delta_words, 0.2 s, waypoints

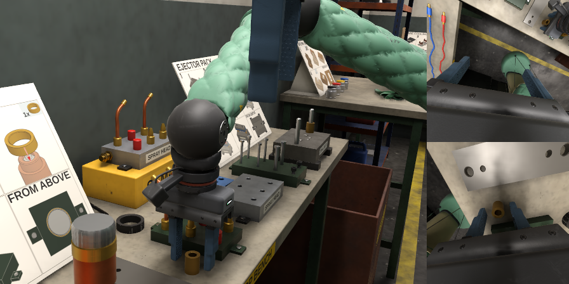R -16 375 626, 0 100 0, -90 0 43, 48. L 55 52 381, 0 100 0, 27 0 96, 110. Camera 403, 1 28 96, 100 -4 0

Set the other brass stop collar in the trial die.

R right 0 close 40 L right 0
